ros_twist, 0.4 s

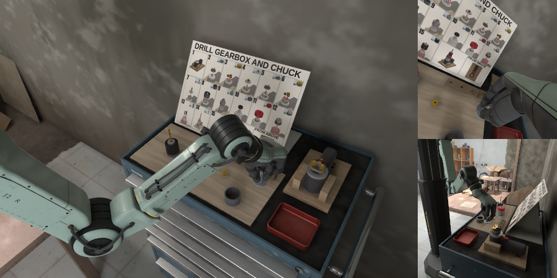R 605 -216 77, 0 0 -100, 99 -15 0, 2, tips 20 46 149, 31 67 150, 8 67 150, -13 49 73. Base. Camera 130 -502 711, 53 52 -67, 67 -74 -5

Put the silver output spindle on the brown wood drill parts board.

twist: {linear: {x: -0.008, y: 0.008, z: -0.085}, angular: {x: 0.00, y: 0.00, z: 0.00}}
gripper: {position: 0.000}
thumb: {thumb_x: -0.001, thumb_y: -0.003, thumb_z: 0.000}
index: {index_x: 0.000, index_y: 0.000, index_z: 0.000}
middle: {middle_x: 0.000, middle_y: 0.000, middle_z: 0.000}
ring: {ring_x: 0.000, ring_y: 0.000, ring_z: 0.000}
cmd_vel: {linear: {x: 0.000, y: 0.000}, angular: {z: 0.000}}
